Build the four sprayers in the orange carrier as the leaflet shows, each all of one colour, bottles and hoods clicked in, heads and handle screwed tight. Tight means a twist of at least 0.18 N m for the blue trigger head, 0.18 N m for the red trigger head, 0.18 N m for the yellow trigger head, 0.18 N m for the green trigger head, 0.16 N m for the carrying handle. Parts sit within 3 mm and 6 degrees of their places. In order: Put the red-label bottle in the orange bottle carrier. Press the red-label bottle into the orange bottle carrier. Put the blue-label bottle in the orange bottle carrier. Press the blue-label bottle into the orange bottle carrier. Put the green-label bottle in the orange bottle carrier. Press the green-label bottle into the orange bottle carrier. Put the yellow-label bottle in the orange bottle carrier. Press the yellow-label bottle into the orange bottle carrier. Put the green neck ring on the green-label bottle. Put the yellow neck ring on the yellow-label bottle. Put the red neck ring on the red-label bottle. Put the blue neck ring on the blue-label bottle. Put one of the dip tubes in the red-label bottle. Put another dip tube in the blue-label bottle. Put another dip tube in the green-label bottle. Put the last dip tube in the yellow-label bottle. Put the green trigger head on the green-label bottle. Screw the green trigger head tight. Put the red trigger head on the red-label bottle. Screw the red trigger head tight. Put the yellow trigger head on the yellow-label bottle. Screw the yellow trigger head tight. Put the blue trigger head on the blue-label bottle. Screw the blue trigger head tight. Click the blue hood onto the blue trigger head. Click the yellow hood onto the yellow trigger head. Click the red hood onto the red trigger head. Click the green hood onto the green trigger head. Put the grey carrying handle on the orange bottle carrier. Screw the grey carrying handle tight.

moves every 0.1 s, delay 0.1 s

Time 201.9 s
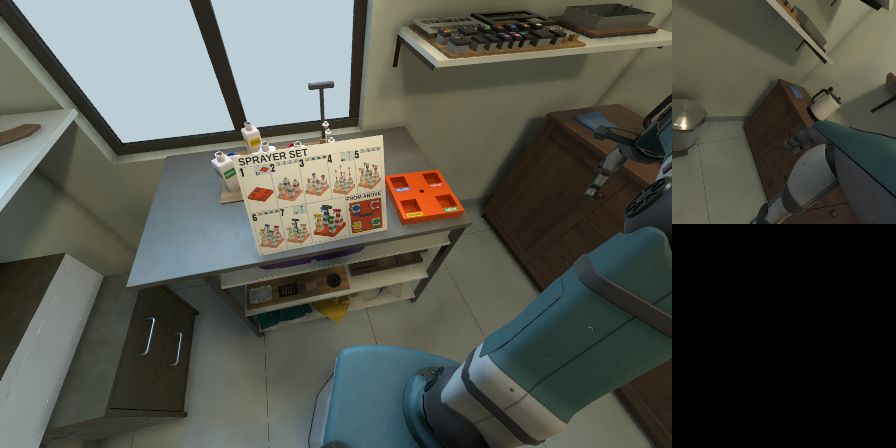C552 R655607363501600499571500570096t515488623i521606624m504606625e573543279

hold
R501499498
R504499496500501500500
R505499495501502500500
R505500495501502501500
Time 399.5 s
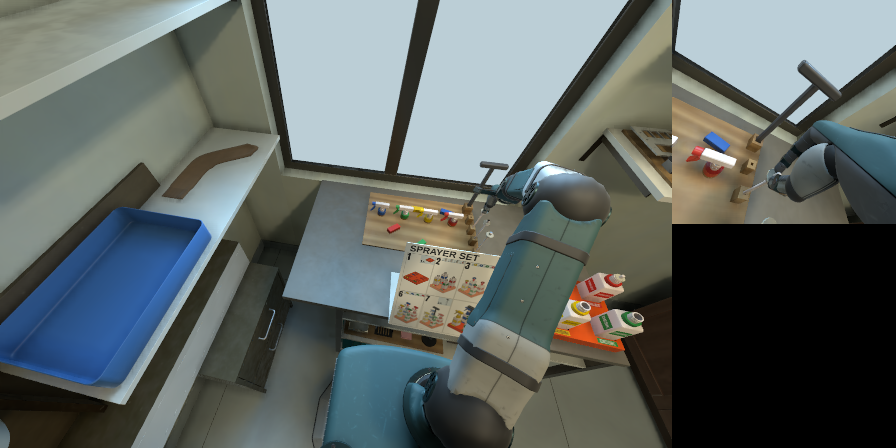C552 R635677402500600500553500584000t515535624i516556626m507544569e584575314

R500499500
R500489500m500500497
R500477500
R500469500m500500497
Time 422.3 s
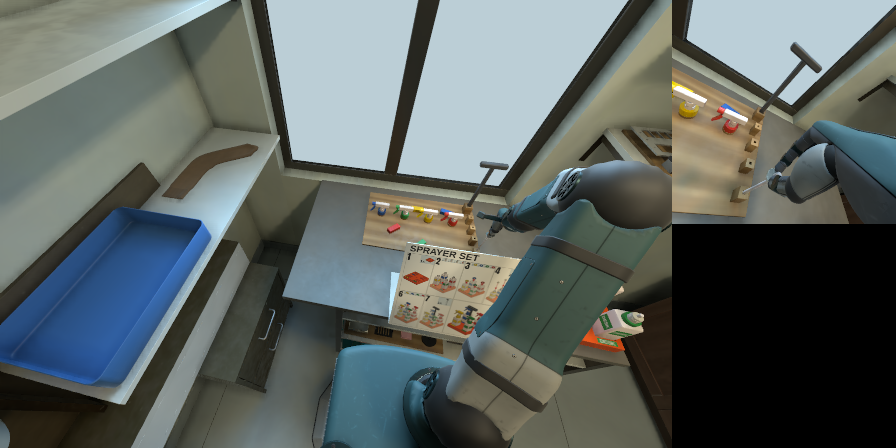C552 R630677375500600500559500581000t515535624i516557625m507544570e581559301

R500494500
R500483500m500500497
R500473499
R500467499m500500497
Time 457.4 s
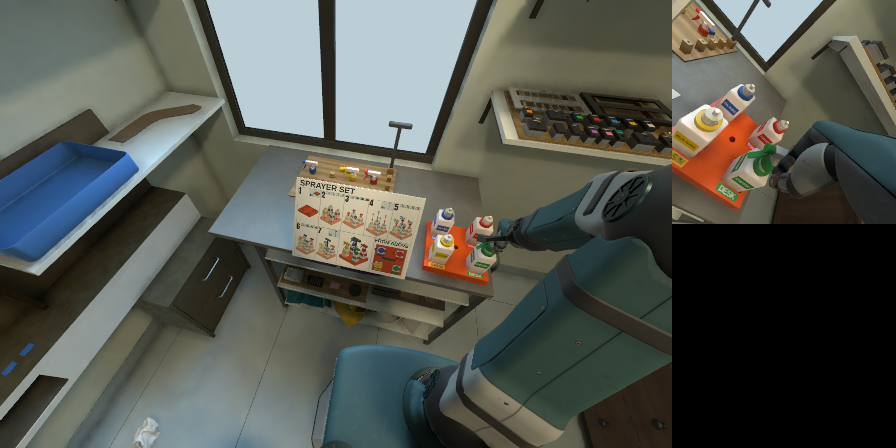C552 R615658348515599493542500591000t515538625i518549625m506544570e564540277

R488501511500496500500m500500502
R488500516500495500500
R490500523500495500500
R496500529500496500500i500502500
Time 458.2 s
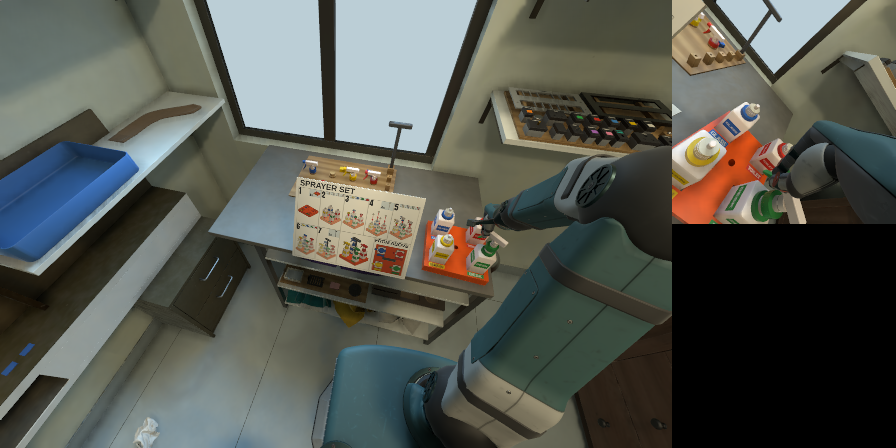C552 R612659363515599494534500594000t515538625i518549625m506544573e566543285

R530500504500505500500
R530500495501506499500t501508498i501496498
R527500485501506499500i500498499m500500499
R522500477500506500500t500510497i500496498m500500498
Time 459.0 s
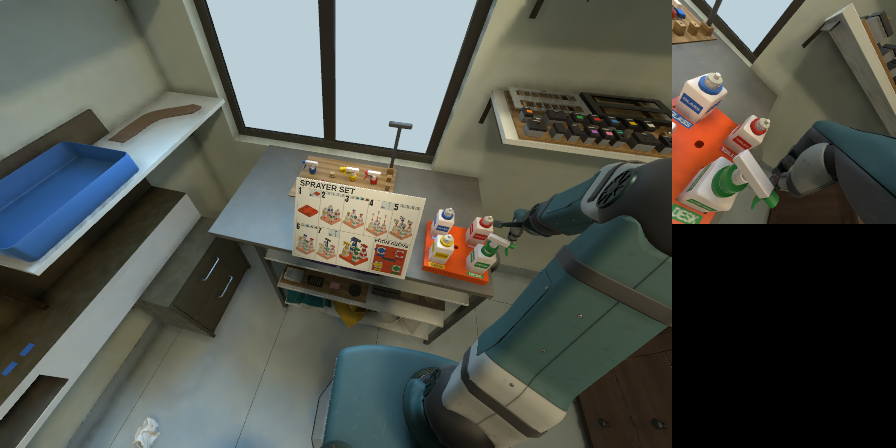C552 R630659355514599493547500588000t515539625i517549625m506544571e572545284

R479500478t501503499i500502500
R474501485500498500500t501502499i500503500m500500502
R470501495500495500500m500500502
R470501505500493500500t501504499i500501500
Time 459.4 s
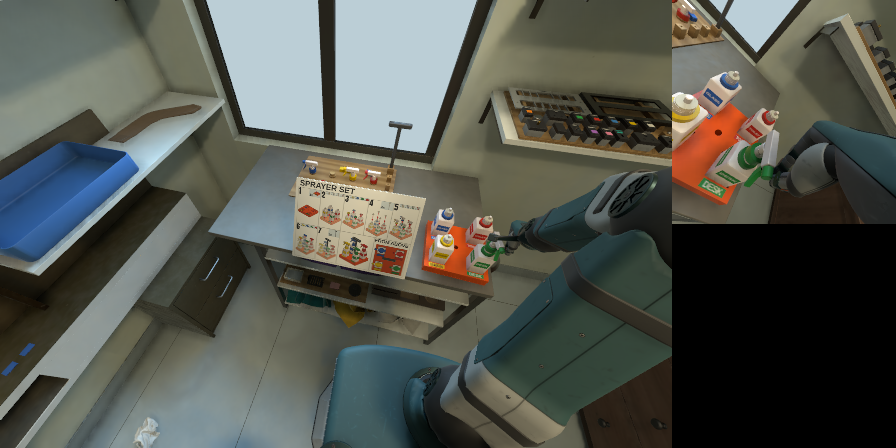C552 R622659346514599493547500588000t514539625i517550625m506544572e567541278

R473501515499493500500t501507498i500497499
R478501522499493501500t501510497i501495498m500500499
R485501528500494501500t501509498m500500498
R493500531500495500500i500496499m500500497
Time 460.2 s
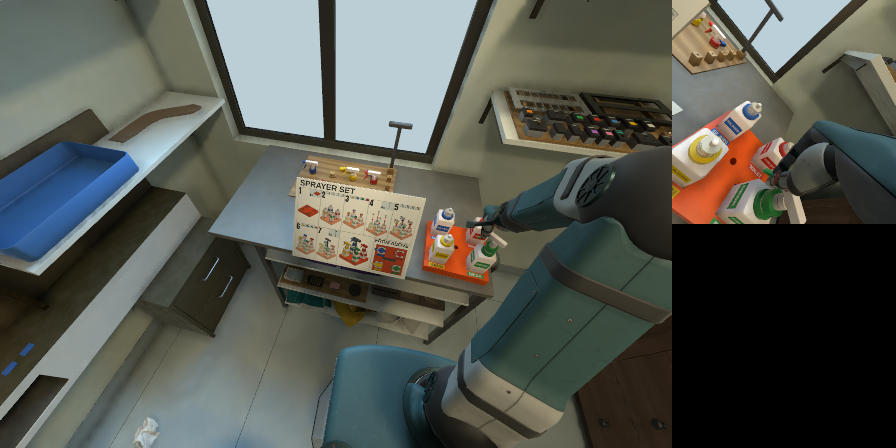C552 R612660363515599494533501594000t514540625i517551625m506544571e566544286

R530501505500505500500i501497499
R530501496500506500500i500495498
R528500487501506499500t501511496i501489496
R523500479500506499500t501506499i500497499
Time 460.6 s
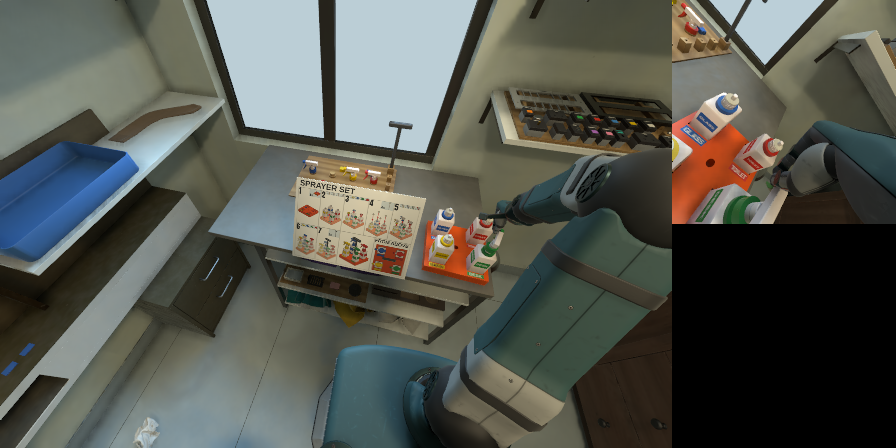C552 R623660366514599493540501592000t514540625i517550625m506544568e571547289

R515500472500506500500t501505499i500499500m500500502
R506501469500505500500t501504499m500500503
R497500469500503500500t502508497i501495498m500500504
R488501471t503517494i503485494m500500499
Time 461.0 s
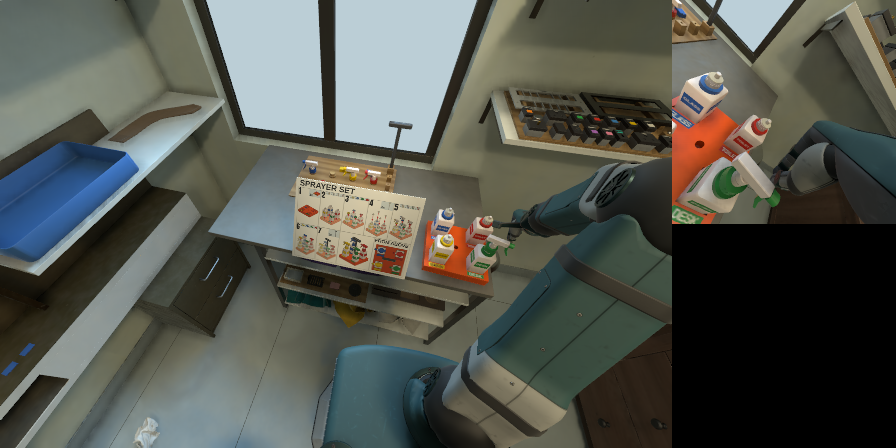C552 R630660356514599493547500588000t514540625i517551626m506544569e572545285

R480501477t502511496i502489496m500500497
R475501484500498500500t501503499i499496499
R471500493500495500500m500500497
R472500502500494500500t501504498i500495498
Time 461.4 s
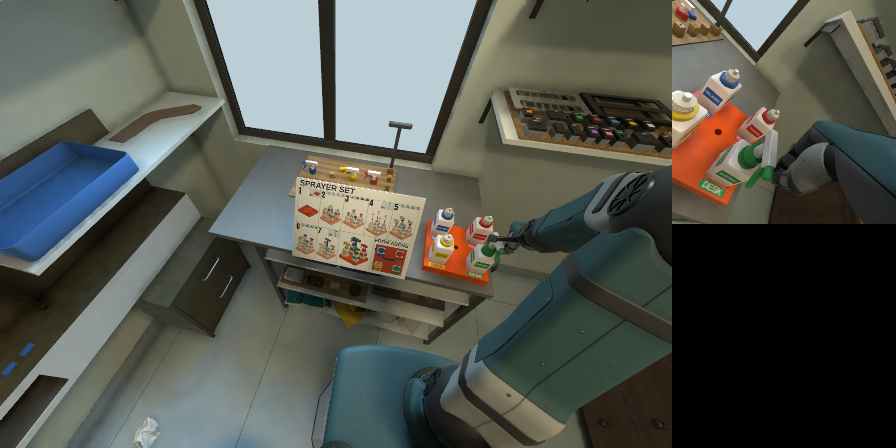C552 R622660346514599493547500588000t514542624i518552626m506544568e567541279

R478501508499495500500t502510497i502489496m500500499
R486501510500496501500t503516494i503484493m500500499
R492500509t503517494i502484493m500501498
R496499506500499500500i503484493
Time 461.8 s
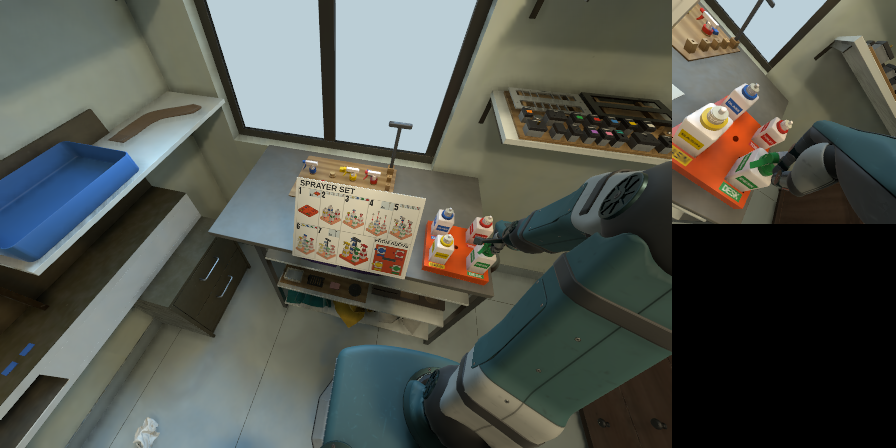C552 R613661348515599494541500591000t513542624i517551625m506544566e564540278

R500497501m500501498
R503493498500501500500
R503485497t503510496i502490496m500500497
R503482499t503507497i502494498m500500498
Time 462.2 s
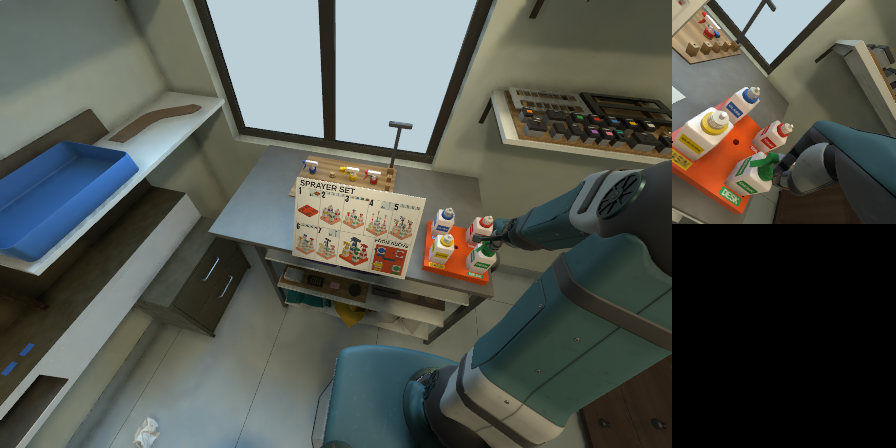C552 R613659349515599494540500592000t512542624i517550625m506545564e563540277

R505488504t502497499i500503500m500499503
R507496508t502485500i499516501m500498508
R508500510499499500500t501480500i498521500m500497509
R508500509499499499500m500500505
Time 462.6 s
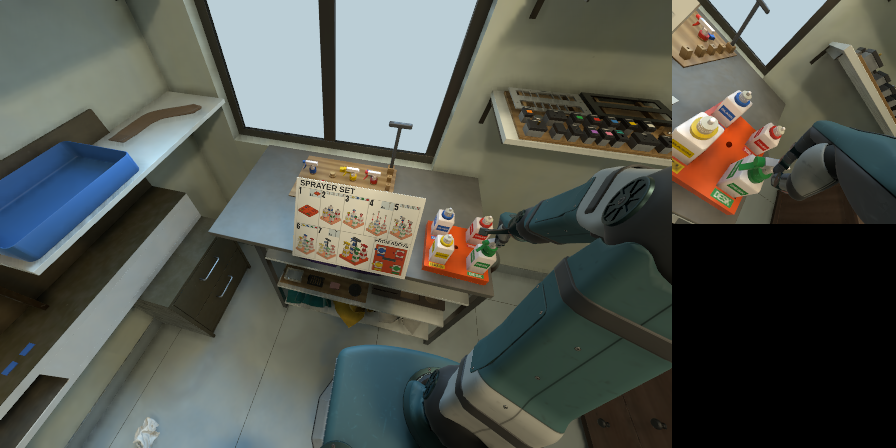C552 R615654350515599494541500591000t514537623i517555626m506544566e562539276

R507499509500499499500t500492500i499509500m500500503
R507500510500499499500i499503500m500501503
R507500510
R506500508500499499500i500499500
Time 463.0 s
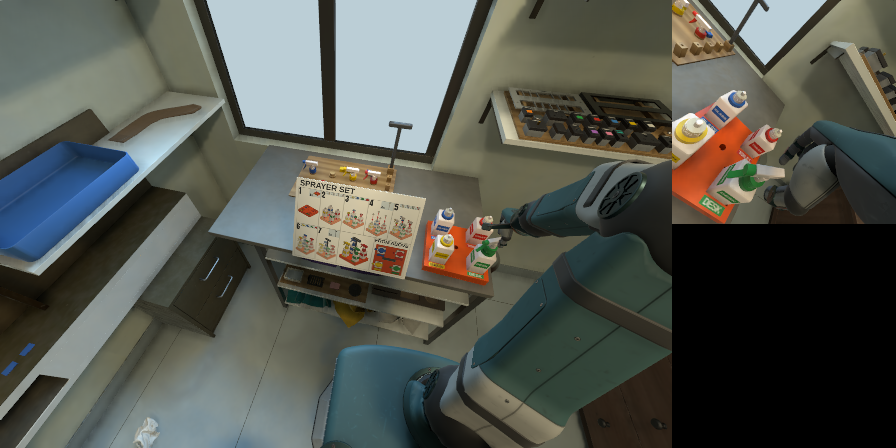C552 R618654354516598493539500592021t514522624i515573626m506543572e564540279

hold
Rt501501501
hold
Ri500499500
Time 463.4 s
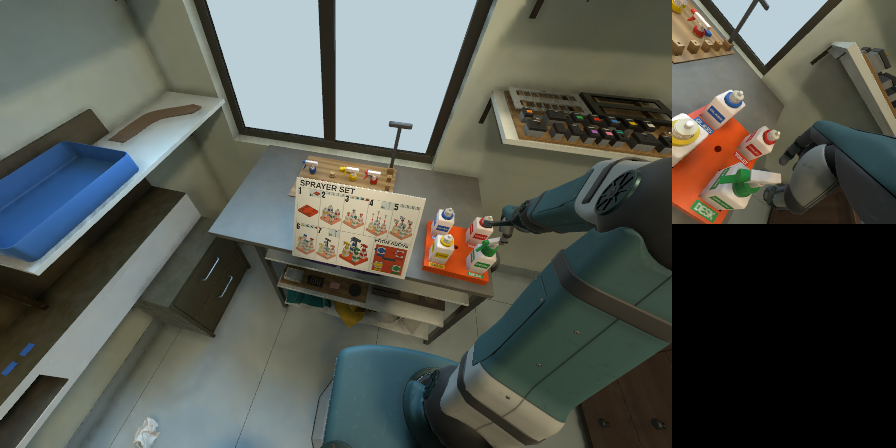C552 R620654356517598493538500592021t515522624i515572626m506543574e565541280

R500501500501502501500
R501503500502505504500
R502508500502507505500
R501514501501505503500
R501516500501502501500
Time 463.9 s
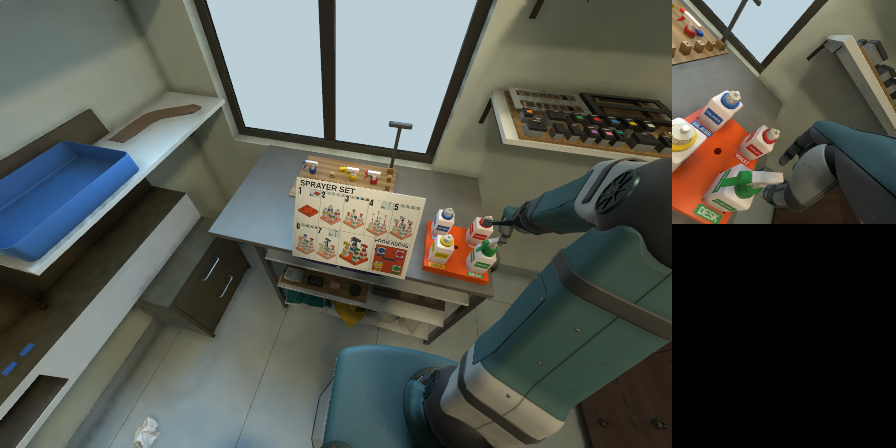C552 R620656356512599494544500590020t515523625i515571626m506543574e566542281

R500510500
hold
hold
Rt500506500i500494500
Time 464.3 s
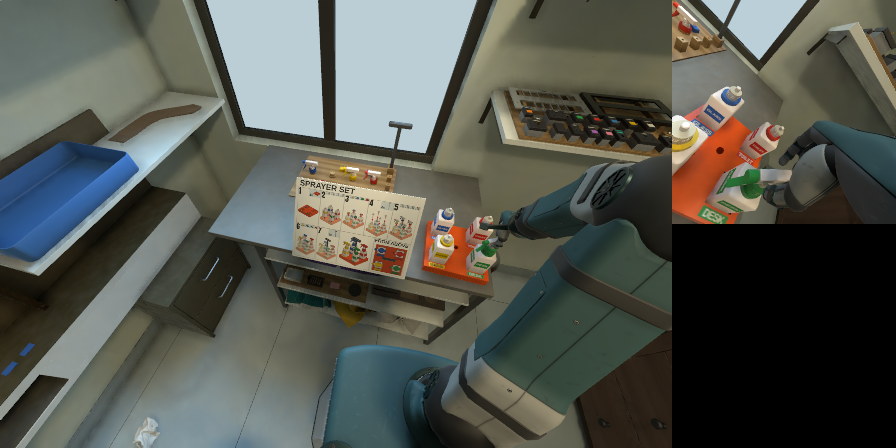C552 R620660357511599495546500589020t515523625i515571626m506543574e568543283

hold
Rt500506500i500493500
Rt500505500i500493500
Rt500500499i500493500
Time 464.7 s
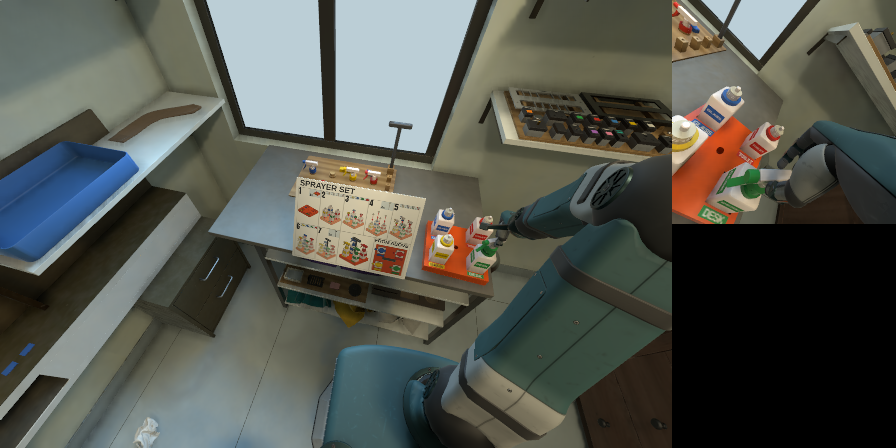C552 R620660357511599495546500589011t515528625i516564626m507543574e568543283

Ri501493499
Rt501506498
Rt501512498i501492497m500500497
R500500499500502502500t501510499i501494498
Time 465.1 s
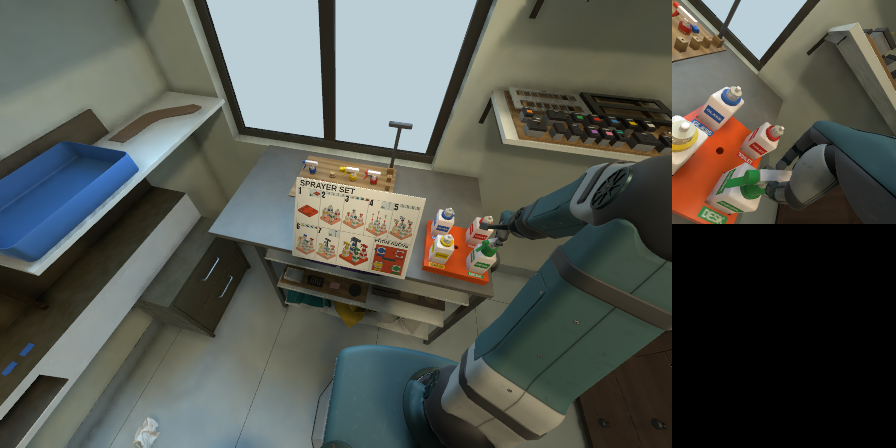C552 R620660357511599495546500589009t515528624i516560626m506543574e568543283

R501500499502506504500m500500497
R502500499504511506500m500500497
R502500499505513508500t501507498m500500497
R502500499506514508500
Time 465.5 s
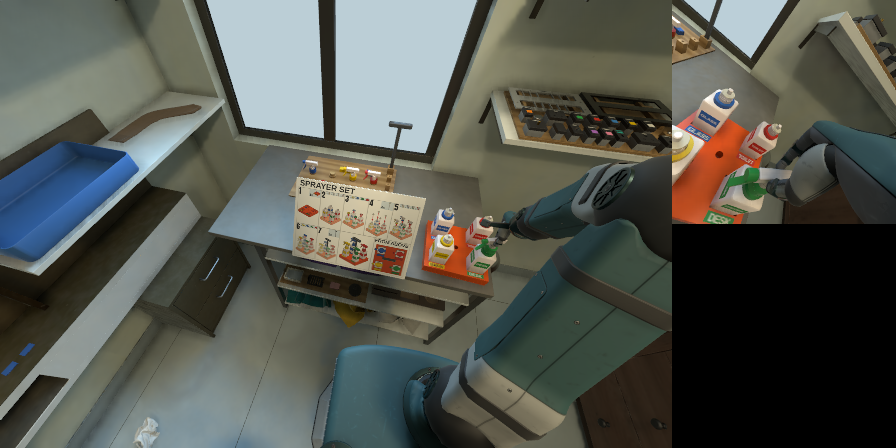C552 R620660356504600498555500583007t515530625i516560626m507544569e568543283

R502500499506515508500i500493498m500500497
R502500499507515508500
R502501498507515507500t503509498i501492497m500500497
R502500498508514507500t503511497i501491497
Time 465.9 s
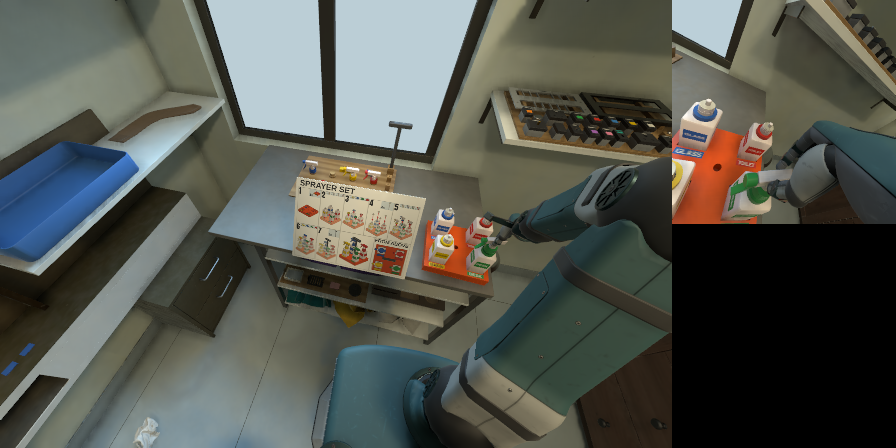C552 R620660357493599507572500570008t513530624i516560626m507544566e569543283

R501500498508514507500t504512497i501490497m500501498
R501501497509515507500t505514496i501489496m500501498
R502501497510515506500t507515496i502487495
R502501497510514506500t508515496i502486495
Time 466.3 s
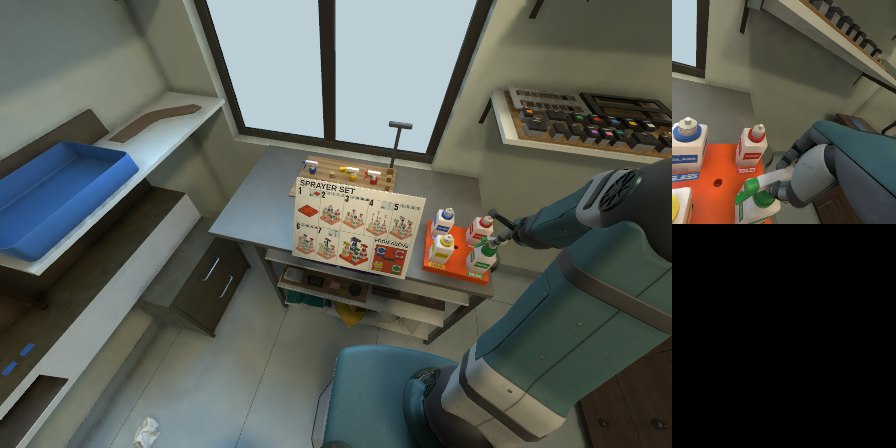C552 R620660356486597522585500553007t511531624i516560625m507545564e569543282

R501501496510513505500t509515496
R501501496511513505500t510515496
R501502496510511504500
R502502497508509503500t513515496
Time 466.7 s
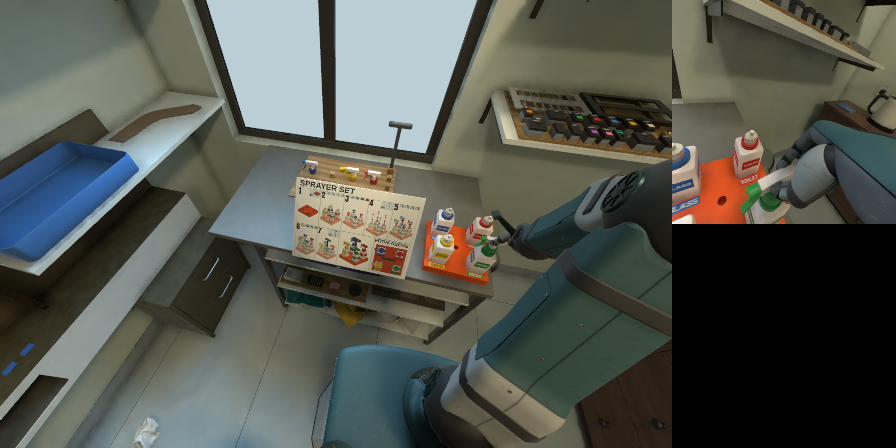C552 R620660356485591539593500537007t508531623i516560626m507545563e569543282

R502501497504505502500
R502501498
hold
R502501498499499500500t509509498i501491497
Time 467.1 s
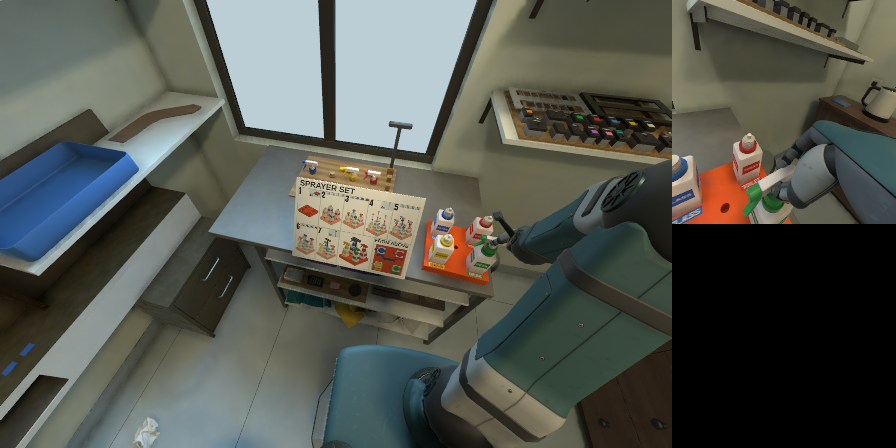C552 R620660356485588544595500532007t508531623i516561626m507545563e569543282

R502500499495496498500t501501500i500498500
R502500500492492497500t500498500i500502500
R502499501490489496500t500496500i499503500
R502499501489488495500t501492500i499509499m500500502
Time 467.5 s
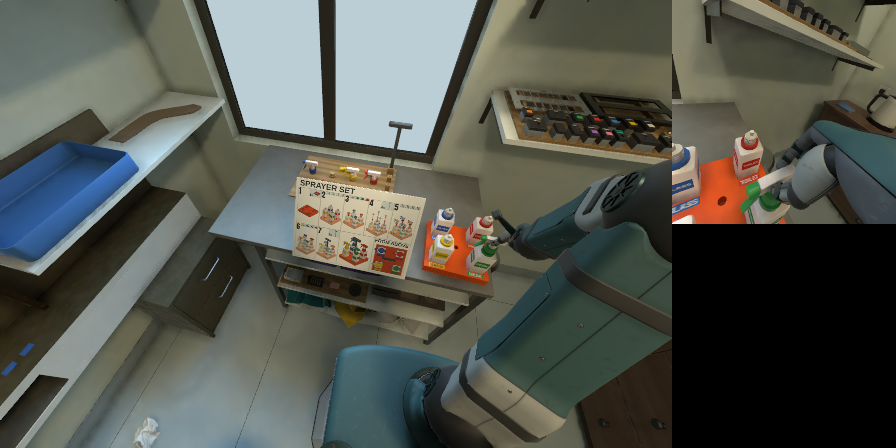C552 R620660356485592535591500540009t508530623i516562626m507545563e569543282

R501498501491489495500t504491500i499510499m500499505
R500498501494492496500t506496501i500507500m500499504
R500499501497496498500i500502500m500499507
Ri500499500m499500506
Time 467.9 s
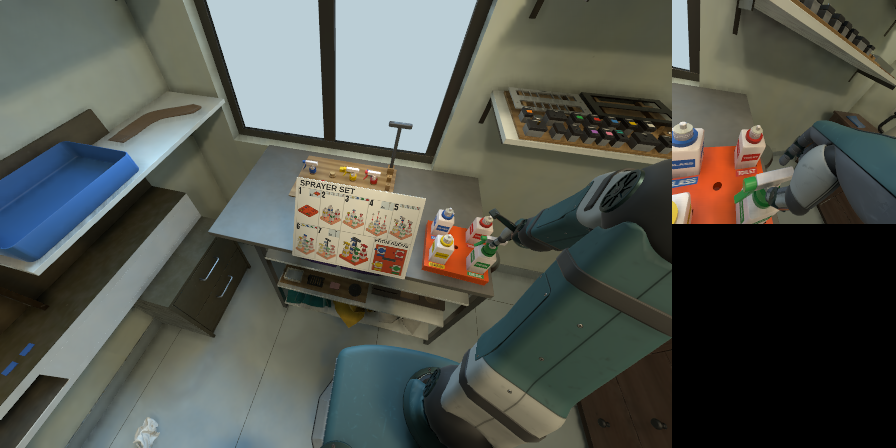C552 R620660356486596522585500553021t513522624i515572625m507544568e569543282

Rt502500500m499500505
Rt501500500m500500502
Rm500500501
hold
R500495500499499500500
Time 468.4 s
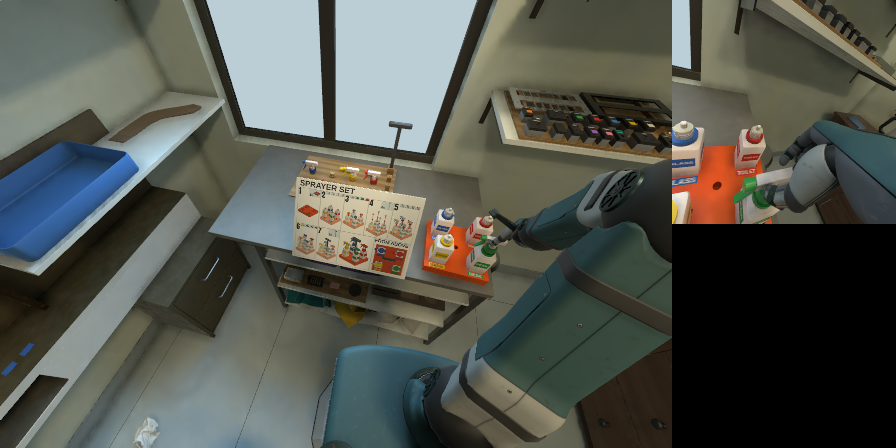C552 R620660356486597522585500553020t515523624i515571625m506543573e569543282

R500484500499498499500
R500477499498497498500m500500501
R501480499497496498500
R502486500496495497500
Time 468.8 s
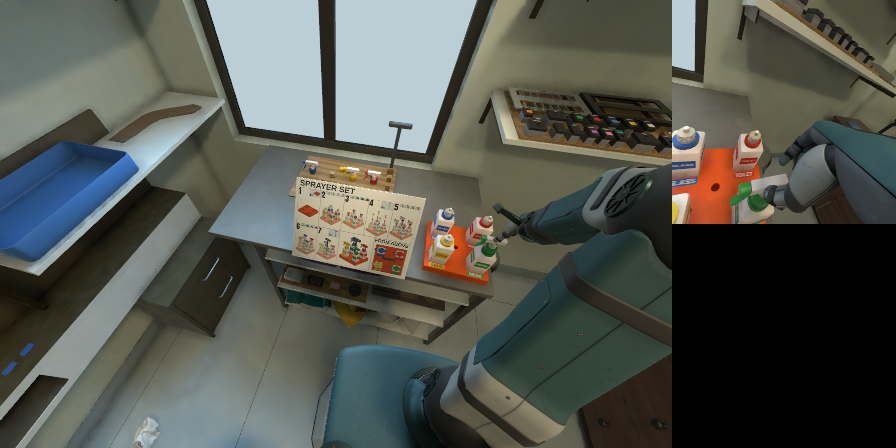C552 R620653356487597520583499556020t515523624i515571625m506543574e567541279

R502490500496493496500
R502491499495492496500
R502494499495493496500
R502497499496493496500
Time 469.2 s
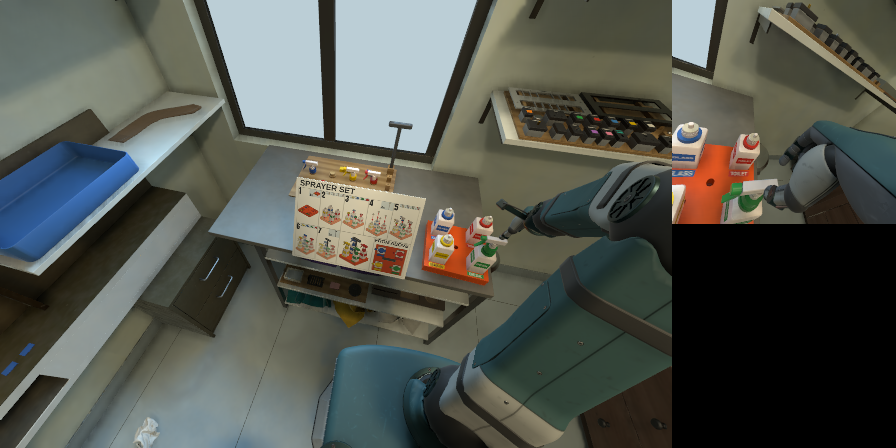C552 R622649356491599512577499564020t515523624i515571625m506543574e565540276

R502497500495492496500
R502496499494491496500
R501496499495492496500
R501496499497494497500
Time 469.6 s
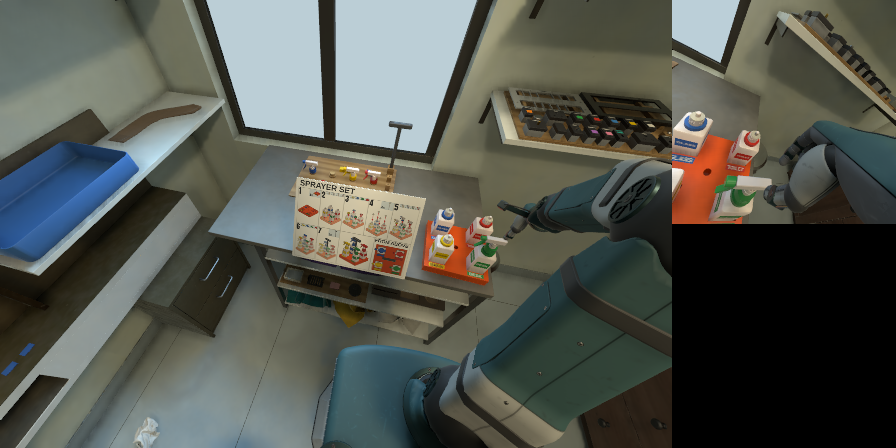C552 R623648355496600504569500573020t515523624i515571625m506543574e565540276

R501495500497495497500
R501495500497495498500
hold
hold
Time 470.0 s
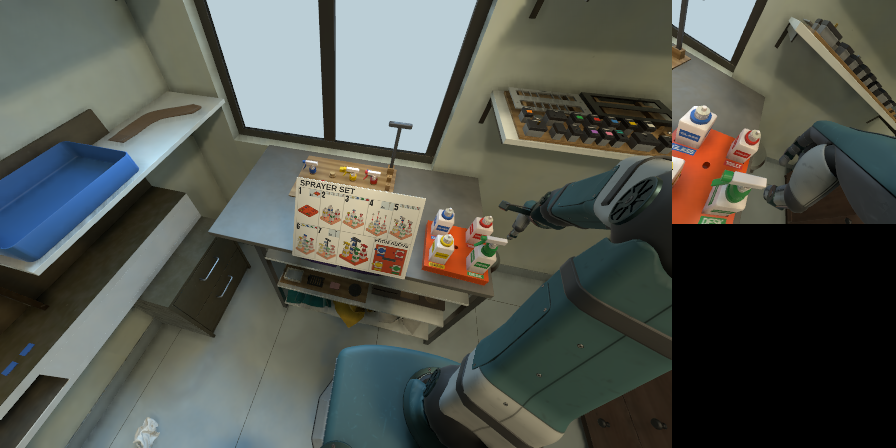C552 R623646354500600500563501578020t515523624i515571625m506543574e564539275

hold
B503500502
B513500508
B528500519
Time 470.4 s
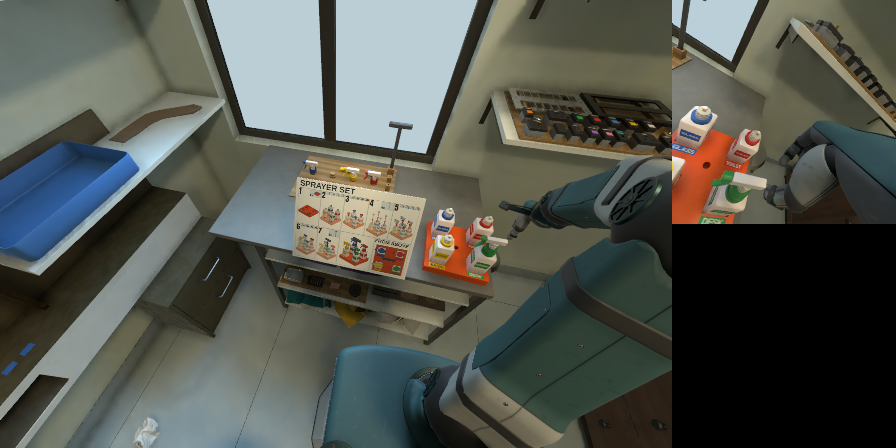C552 R623646355500600500563500578020t515523624i515571625m506543574e564539275

B543501528
B553502534
B555502535
R500500500 B549501531
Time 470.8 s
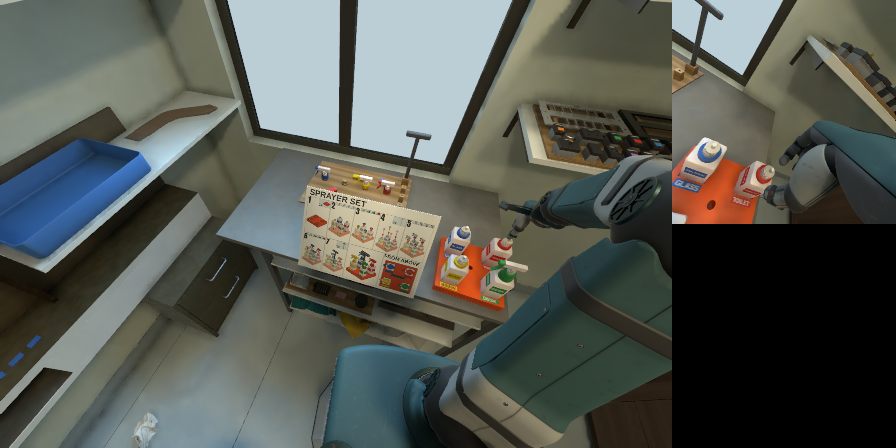C552 R623646355500600500563501578020t515523624i515571625m506543574e564539272

B537501524
B522500515
B507500500
B500500480
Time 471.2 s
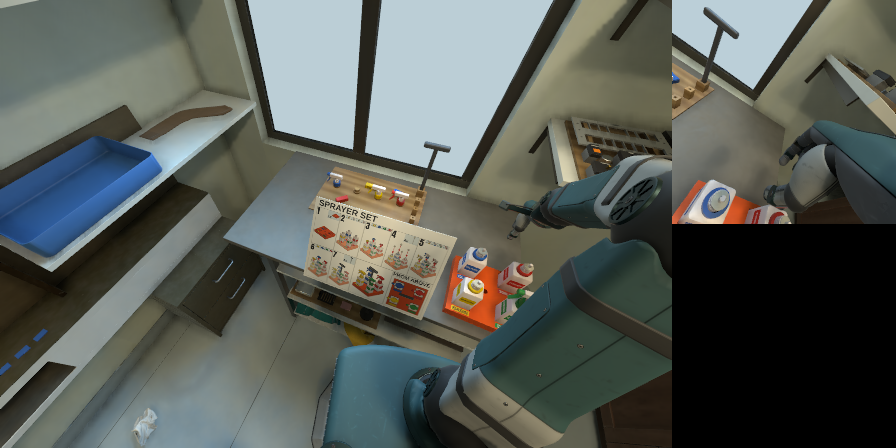C553 R623646354500600499563501578020t515523624i515571625m506543574e564539274

R500499498 B499500461
R501500500 B500500447
B500500443
R501500499 B500500448
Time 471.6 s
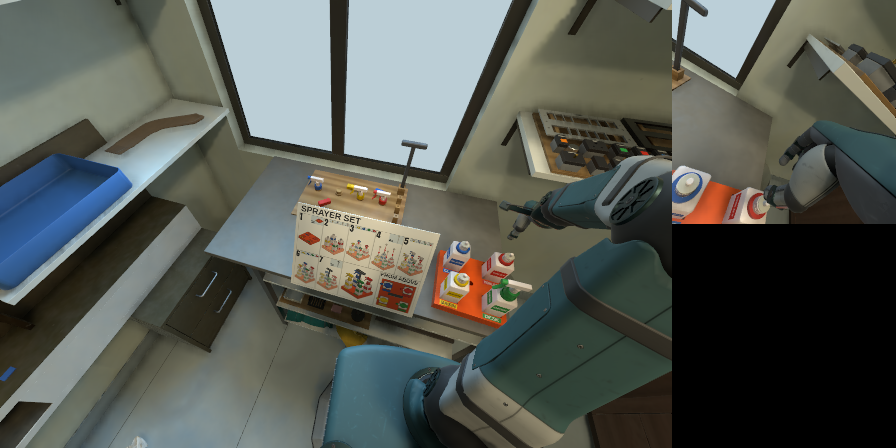C553 R623646354500600499563501578020t515523624i515571625m506543574e563539275

B500500462
B500500481
R499500501
hold
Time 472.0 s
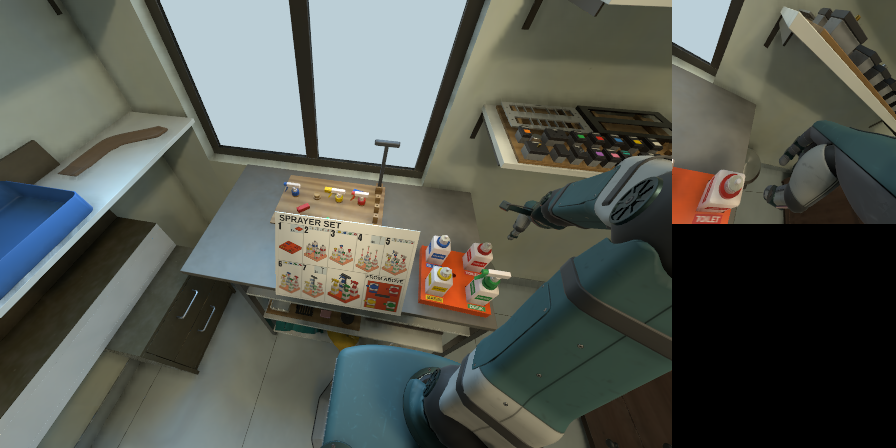C552 R623646354500600500563501578020t515523624i515571625m506543574e564539275

hold
R500500500
hold
hold
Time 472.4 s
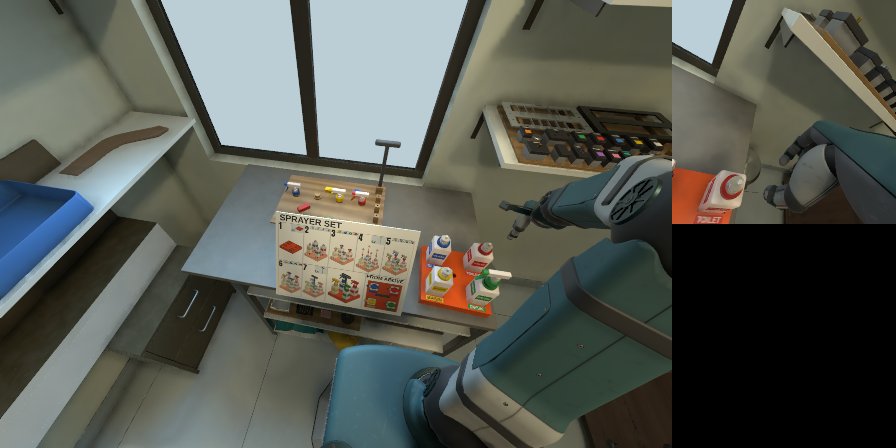C552 R623646354500600500563501578020t515523624i515571625m506543574e564539275

hold
hold
hold
R491503508500498500500
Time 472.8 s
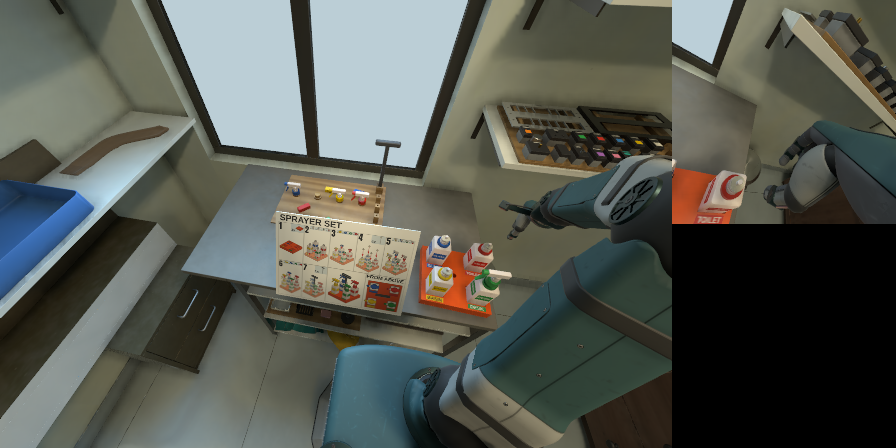C552 R623646354500600500563501578020t515523624i515571625m506543574e564539275

R481506516501496501500
R470509525501494501500
R462511532501492502500
R458512536502492502500
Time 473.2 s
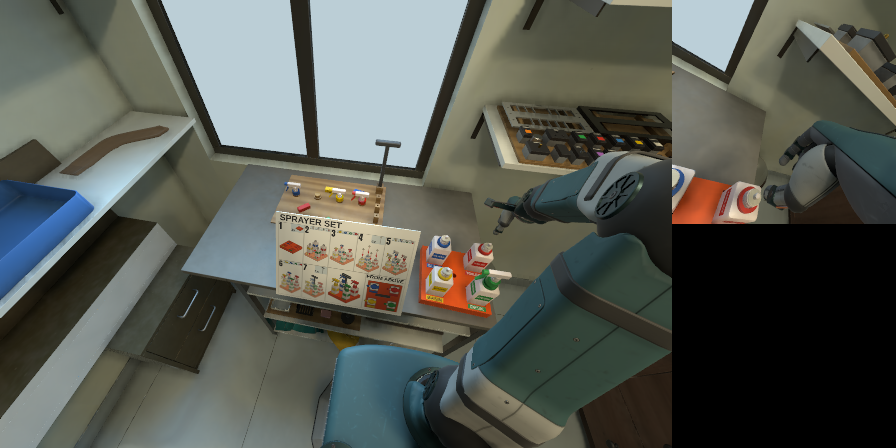C552 R614649362498600500558501582020t515523624i515571625m506543574e563540278

R457512537502492502500
R456510537502492502500
R455509537502492502500
R454508537502492502500
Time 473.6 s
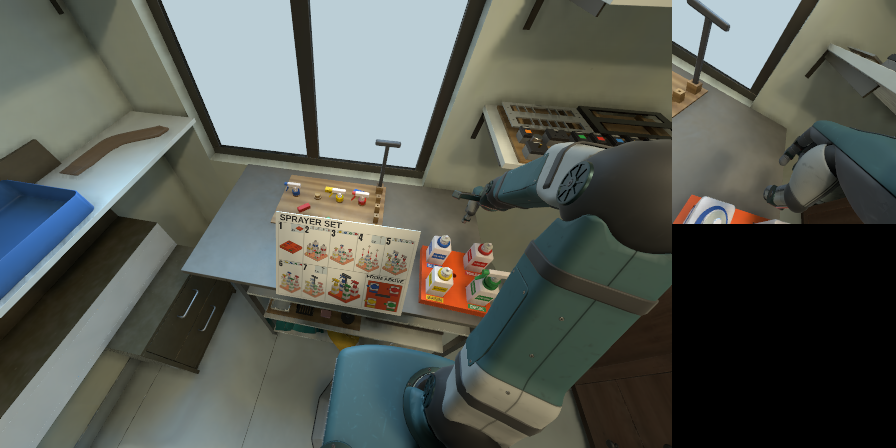C552 R597653377496600502547500588020t515523624i515571625m506543574e562543287

R455507537502493503500t501504500i500496500
R459504534502494503500m500501500
R464502529501495502500t500503500
R474501521501496501500t500504499i500496499
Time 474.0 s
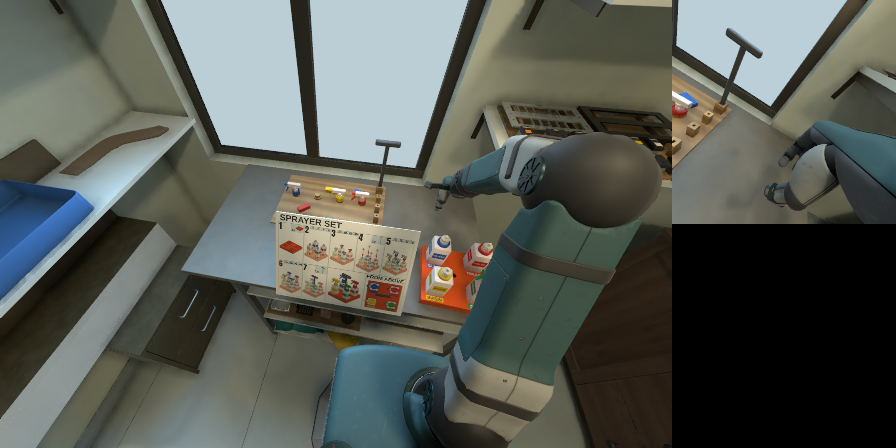C552 R580656391492600503539500592015t515526624i515568625m506543574e558547295

R482500514501498501500t500499500i499500500
R482500514501498501500t500504499i500495499m500500499
R478502518501497501500t500509498i501491498m500500497
R469505526501496502500t500499501i500501501m500500501
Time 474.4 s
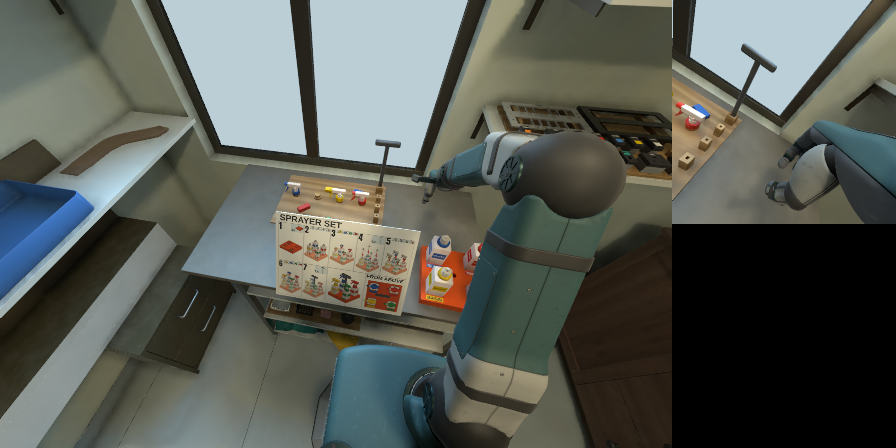C552 R571656398490599504534500594011t515529624i515565625m506544573e556549300

R462508532501495502500
R459512535501495502500m500500502
R458516535501495503500i500502500
R459520534501496503500t500499500
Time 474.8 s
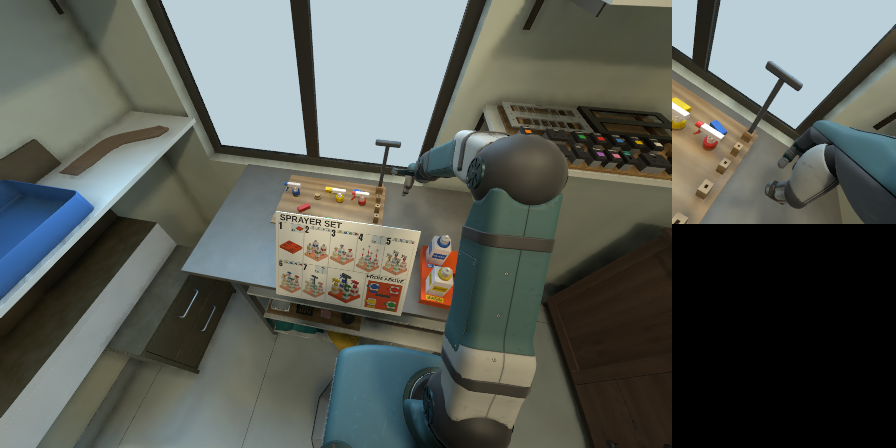C552 R556660412487599504528500596014t515527625i515567626m506544574e552555308

R460523533501496503500
R461526533501497503500
R462528532501497502500
R463529531501497502500
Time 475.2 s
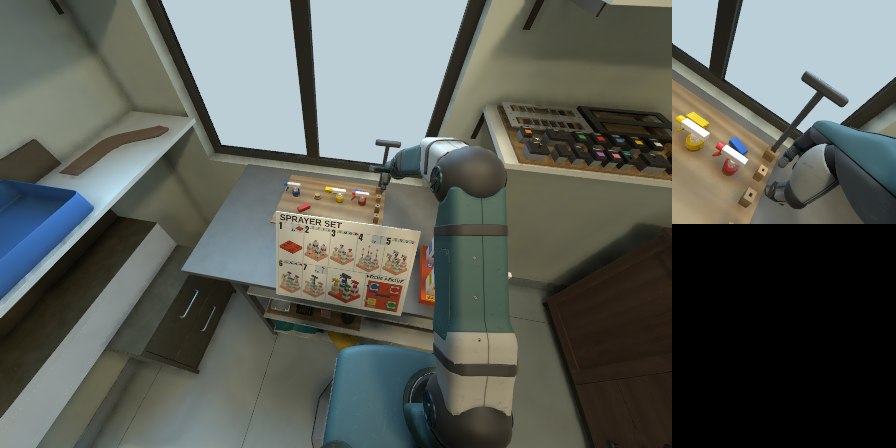C552 R540670426483599503523501597014t515527625i515567626m506544574e546568320

R465528529502497502500
R474525522
R484521513501499501500
R493513506
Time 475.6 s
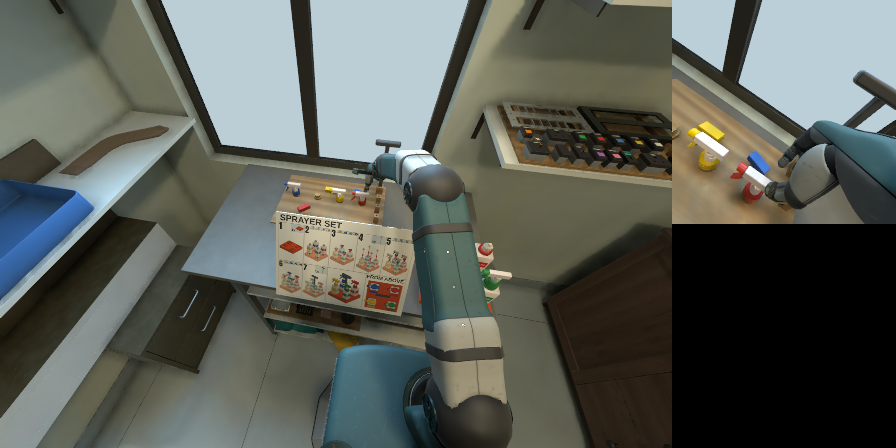C552 R527681436481598503519501598014t515527625i515567626m506544574e541583329

hold
hold
hold
R500510499
